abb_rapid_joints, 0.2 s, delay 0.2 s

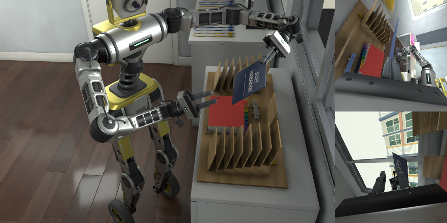R joints 59 25 -105 109 -73 -65 29, 433 68 1072, 70 59 41, 34 22 -91, 30. L joints 79 65 -70 66 -34 91 -26, 486 319 1142, 4 -90 -43, -53 -38 76, 2. Torso joints 468. Base. Camera 1175 -778 1894, -60 51 -62, 67 74 -5
T_ROB_R: MoveAbsJ [59.4,24.7,-105.4,108.9,-73.0,-65.0,28.8], vmax, fine, tool0;
T_ROB_R: g_MoveTo 30.4;
T_ROB_L: MoveAbsJ [78.6,64.9,-69.7,65.8,-34.0,91.2,-25.8], vmax, fine, tool0;
T_ROB_L: g_MoveTo 2.1;
Set_torso [467.8];
Set_base [0.0,0.0,0.0];

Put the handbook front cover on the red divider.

T_ROB_R: MoveAbsJ [59.4,24.8,-105.4,108.9,-73.0,-64.9,28.8], vmax, fine, tool0;
T_ROB_L: MoveAbsJ [74.7,63.4,-69.7,65.5,-25.0,93.3,-18.5], vmax, fine, tool0;
T_ROB_L: g_MoveTo 0.0;
